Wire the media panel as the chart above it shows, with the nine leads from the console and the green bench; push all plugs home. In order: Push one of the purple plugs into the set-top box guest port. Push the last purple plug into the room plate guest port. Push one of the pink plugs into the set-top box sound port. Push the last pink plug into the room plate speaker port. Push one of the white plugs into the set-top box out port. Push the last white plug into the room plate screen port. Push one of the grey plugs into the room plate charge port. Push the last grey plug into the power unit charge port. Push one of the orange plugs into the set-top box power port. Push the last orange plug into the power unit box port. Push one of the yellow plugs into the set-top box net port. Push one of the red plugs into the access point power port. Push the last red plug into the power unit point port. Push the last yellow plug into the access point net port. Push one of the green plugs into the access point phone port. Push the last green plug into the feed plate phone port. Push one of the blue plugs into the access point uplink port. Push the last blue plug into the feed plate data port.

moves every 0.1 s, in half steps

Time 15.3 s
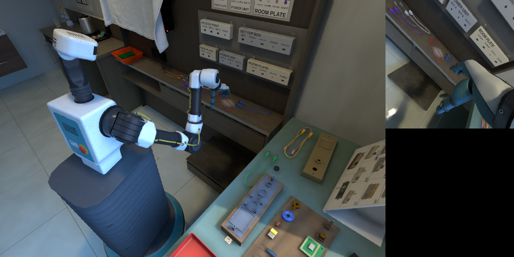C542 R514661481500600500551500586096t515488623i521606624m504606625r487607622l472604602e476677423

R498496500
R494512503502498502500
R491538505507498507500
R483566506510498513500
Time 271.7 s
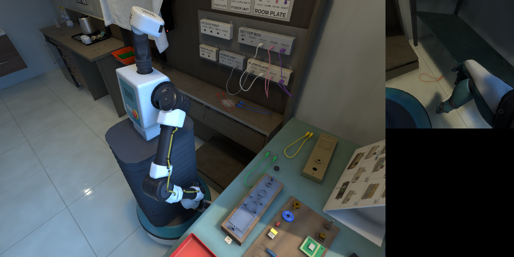C542 R498793396503597525598502480070t515488623i515604624m506543574r490540566l479539560e446674364

hold
hold
hold
hold
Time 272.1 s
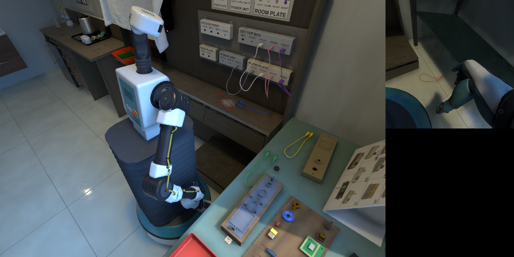C542 R498793396503597524598502480070t515488623i515604624m506543574r490540566l479539560e446675364

hold
hold
hold
hold
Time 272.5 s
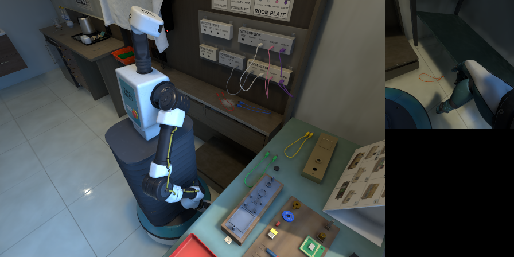C542 R498793396503597524598502480070t515488623i515604624m506543574r490540566l479539560e446674364

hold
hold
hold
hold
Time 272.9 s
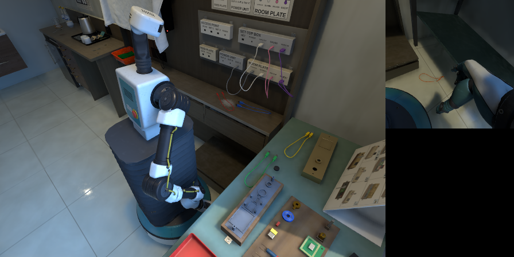C542 R498793396503597524598502480070t515488623i515604624m506543574r490540566l479539560e446674364

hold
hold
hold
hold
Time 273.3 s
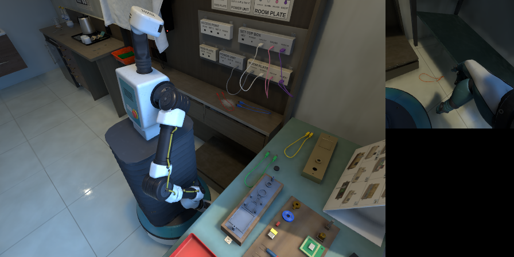C542 R498793396503597524598502480070t515488623i515604624m506543574r490540566l479539560e446674364

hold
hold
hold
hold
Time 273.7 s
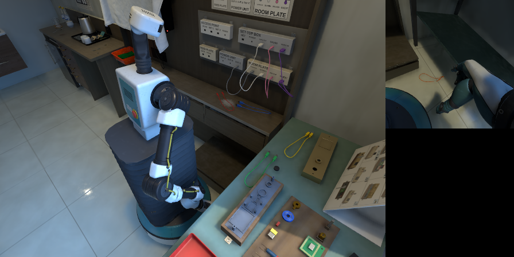C542 R498793396503597524598502480070t515488623i515604624m506543574r490540566l479539560e446674364

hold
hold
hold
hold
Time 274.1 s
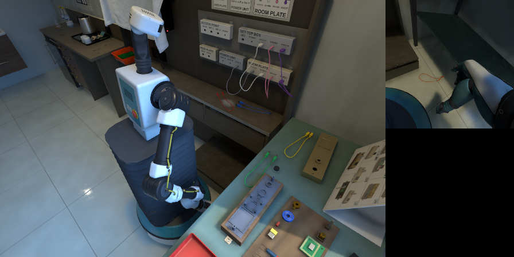C542 R498793396503597524598502480070t515488623i515604624m506543574r490540566l479539560e446674364

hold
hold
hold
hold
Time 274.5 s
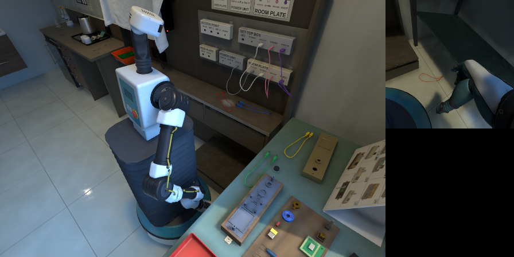C542 R498793396503597524598502480070t515488623i515604624m506543574r490540566l479539560e446674364

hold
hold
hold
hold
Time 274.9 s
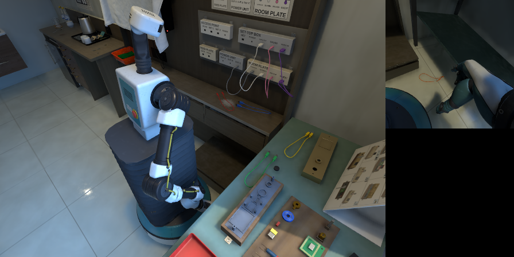C542 R498793396503597524598502480070t515488623i515604624m506543574r490540566l479539560e446674364

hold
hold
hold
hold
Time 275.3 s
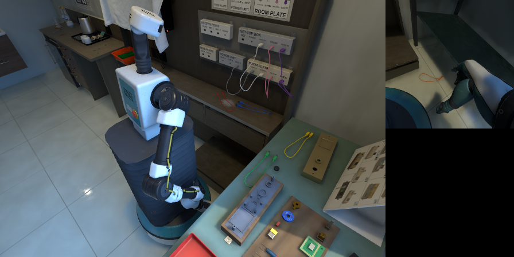C542 R498793396503597524598502480070t515488623i515604624m506543574r490540566l479539560e446674364

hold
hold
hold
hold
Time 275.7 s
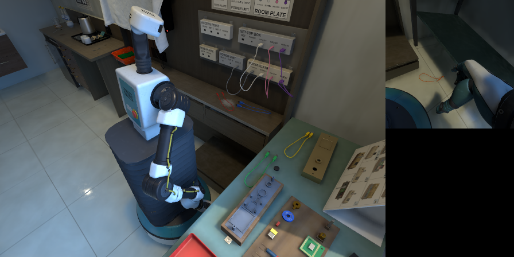C542 R498793396503597524598502480070t515488623i515604624m506543574r490540566l479539560e446674364

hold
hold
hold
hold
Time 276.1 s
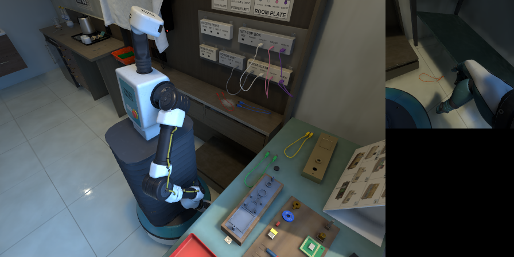C542 R498793396503597524598502480070t515488623i515604624m506543574r490540566l479539560e446674364

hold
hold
R498504500e502506500
R498516500e502518502
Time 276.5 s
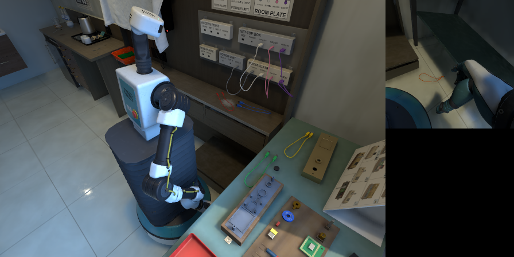C542 R498794396503597524598502480070t515488623i515604624m506543574r490540566l479539560e446675364

R498530500e504530502
R498542500e504540504
R498552500498500500500e505548507
R498558500e506554513
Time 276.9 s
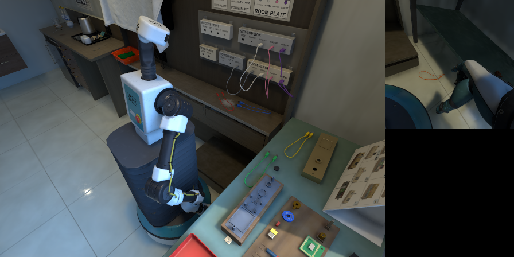C542 R497803396502597524598502480070t515488623i515604624m506543574r490540566l479539560e446683366

R498552500e507550509
R498548500e507546507
R500544500500500500500e508542503
R500546500e509546505
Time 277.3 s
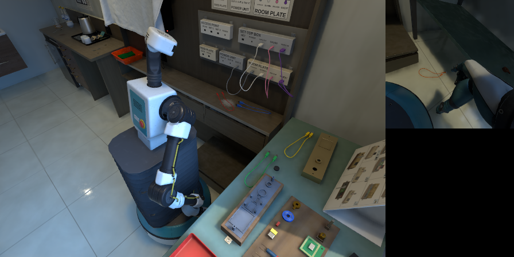C542 R497815395502597524598503480070t515488623i515604624m506543574r490540566l479539560e447693368

R500544500e508544503
R500544502e507544505
R500544502e507544505
R500546502e509546507
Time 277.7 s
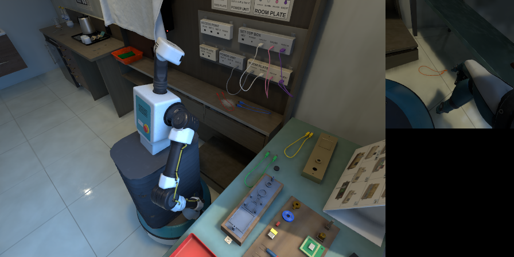C542 R497825395502597524598503480070t515488623i515604624m506543574r490540566l479539560e448702369

R502546502e509546507
R502542504e509544505
R502534504e508538501
R504526504e507530495
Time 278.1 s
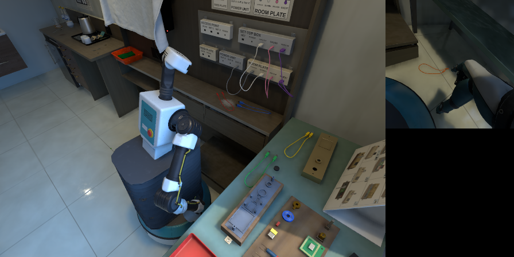C542 R498834396502597524598503480070t515488623i515604624m506543574r490540566l479539560e450711369

R504514504e506518495
R502504504502500498500
hold
R498498500
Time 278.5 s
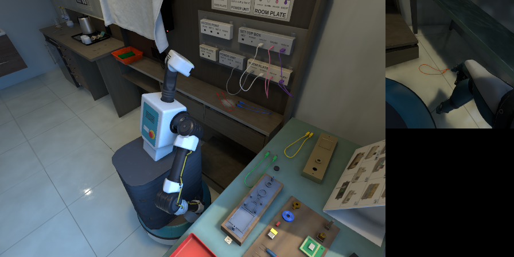C542 R498835396503597525598502480070t515488623i515604624m506543574r490540566l479539560e450713369

hold
hold
hold
hold
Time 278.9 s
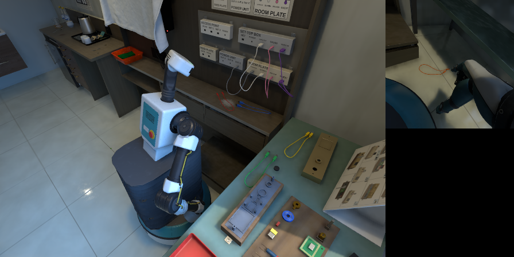C542 R498835396503597525598502480070t515488623i515604624m506543574r490540566l479539560e450713369

hold
hold
hold
hold
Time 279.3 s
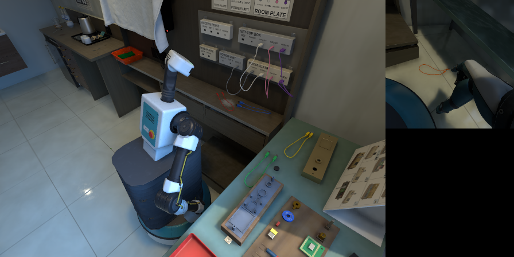C542 R498835396503597524598502480070t515488623i515604624m506543574r490540566l479539560e450713369

hold
hold
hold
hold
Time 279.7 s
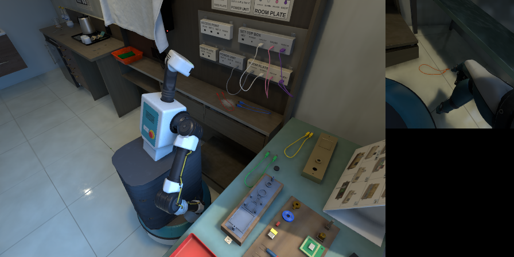C542 R498835396503597524598502480070t515488623i515604624m506543574r490540566l479539560e450713369

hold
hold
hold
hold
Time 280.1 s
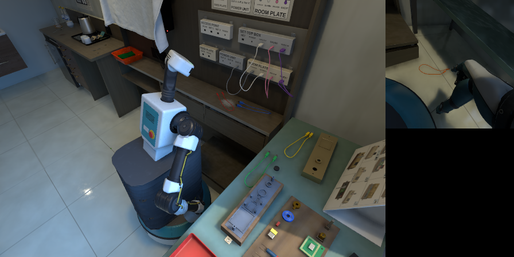C542 R498835396503597524598502480070t515488623i515604624m506543574r490540566l479539560e450713369

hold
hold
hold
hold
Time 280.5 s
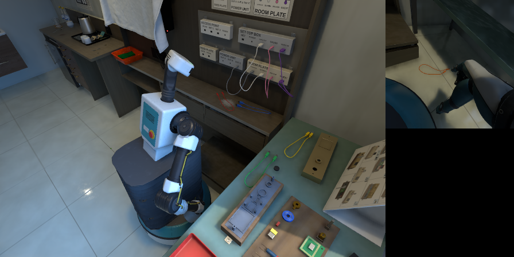C542 R498835396503597524598502480070t515488623i515604624m506543574r490540566l479539560e450713369

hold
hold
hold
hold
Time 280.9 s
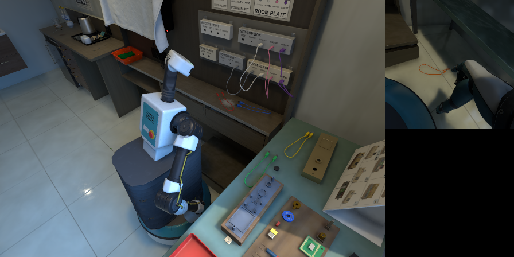C542 R498835396503597524598502480070t515488623i515604624m506543574r490540566l479539560e450713369

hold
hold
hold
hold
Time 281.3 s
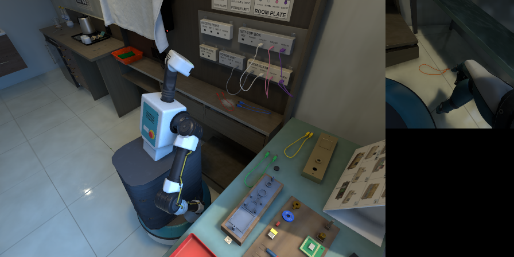C542 R498835396503597524598502480070t515488623i515604624m506543574r490540566l479539560e450713369

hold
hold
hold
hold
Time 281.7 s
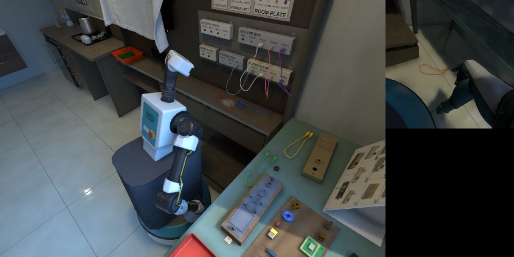C542 R498835396503597524598502480070t515488623i515604624m506543574r490540566l479539560e450713369

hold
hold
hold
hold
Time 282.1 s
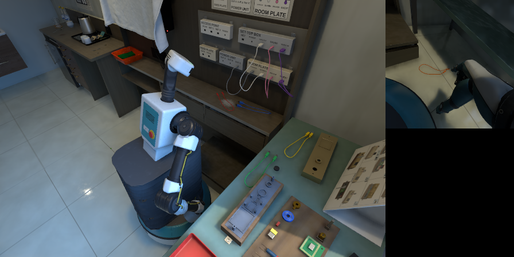C542 R498835396503597524598502480070t515488623i515604624m506543574r490540566l479539560e450713369

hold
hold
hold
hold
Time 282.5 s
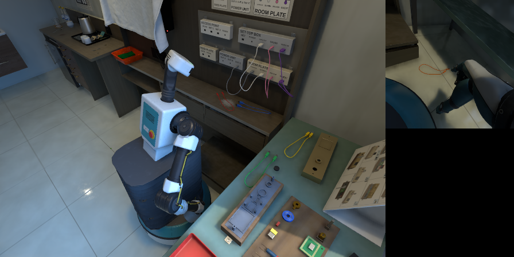C542 R498835396503597524598502480070t515488623i515604624m506543574r490540566l479539560e450713369

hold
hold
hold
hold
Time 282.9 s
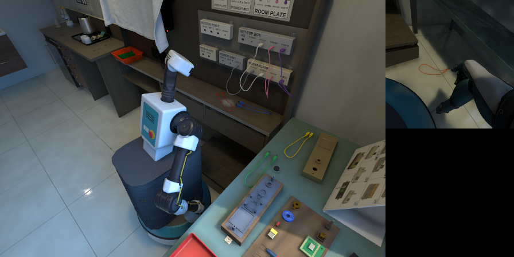C542 R498835396503597524598502480070t515488623i515604624m506543574r490540566l479539560e450713369

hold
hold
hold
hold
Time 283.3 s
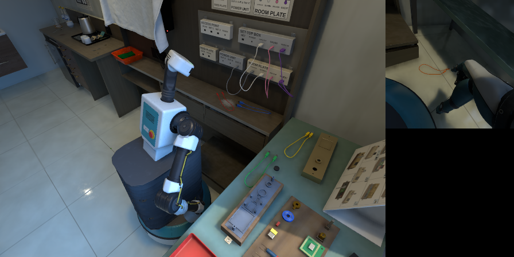C542 R498835396503597524598502480070t515488623i515604624m506543574r490540566l479539560e450713369

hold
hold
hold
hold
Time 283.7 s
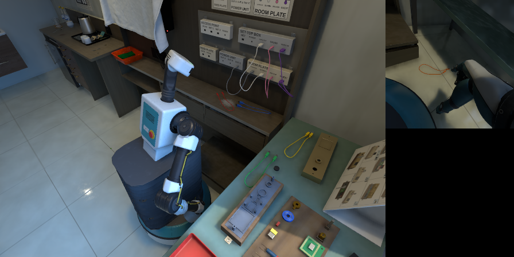C542 R498835396503597524598502480070t515488623i515604624m506543574r490540566l479539560e450713369

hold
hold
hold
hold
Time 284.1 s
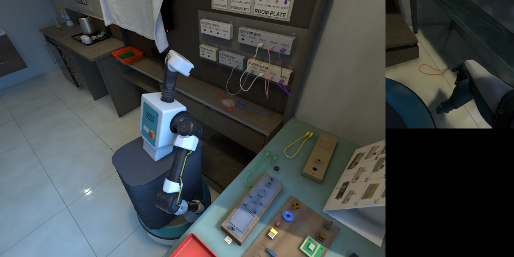C542 R498835396503597524598502480070t515488623i515604624m506543574r490540566l479539560e450713369

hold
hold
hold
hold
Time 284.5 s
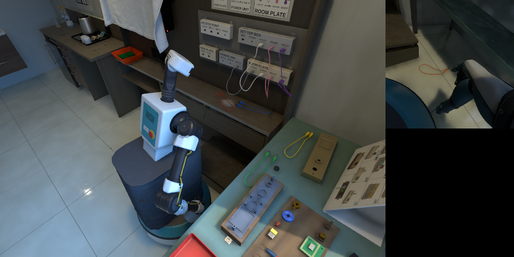C542 R498835396503597524598502480070t515488623i515604624m506543574r490540566l479539560e450713369

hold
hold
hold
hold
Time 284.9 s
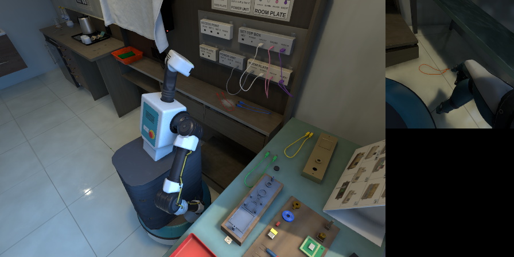C542 R498835396503597524598502480070t515488623i515604624m506543574r490540566l479539560e450713369

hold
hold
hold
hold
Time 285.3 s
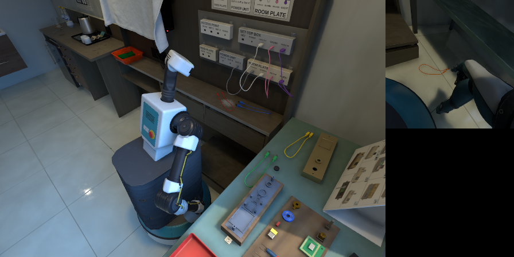C542 R498835396503597524598502480070t515488623i515604624m506543574r490540566l479539560e450713369

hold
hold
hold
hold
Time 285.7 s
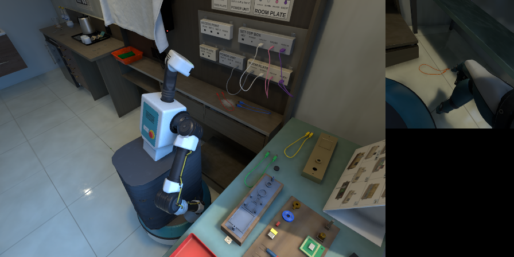C542 R498835396503597524598502480070t515488623i515604624m506543574r490540566l479539560e450713369

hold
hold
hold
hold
